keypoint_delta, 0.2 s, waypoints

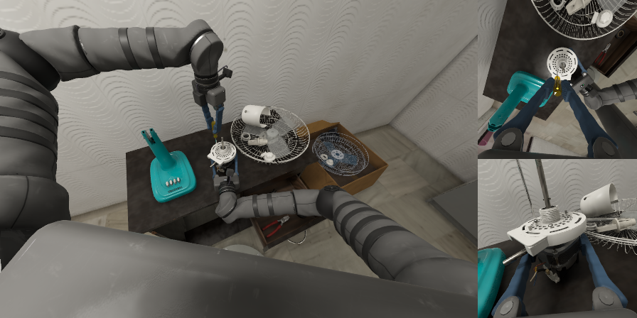R -68 597 433, -13 11 99, 99 2 13, 92. L -89 400 427, -1 100 -1, 72 0 -70, 13. Camera 942, 0 81 58, 100 0 0

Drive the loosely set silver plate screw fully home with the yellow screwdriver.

R500501501509500500489499498 L502500501490499510507499489
